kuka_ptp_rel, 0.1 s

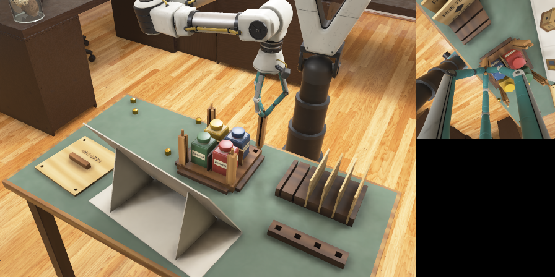R joints 74 44 -77 130 -99 99 -24, 318 -97 1005, 2 0 -100, 30 -95 0, 4, tips 0 -8 199, 8 4 198, -7 4 199. Torso joints 438. Base. Camera 1285 149 1691, -71 -32 -62, -41 91 0

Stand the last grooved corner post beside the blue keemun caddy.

PTP_REL {A1 -1.02, A2 0.60, A3 -0.60, A4 0.44, A5 -1.36, A6 -0.61, A7 -0.18}
GRIP(0.0)
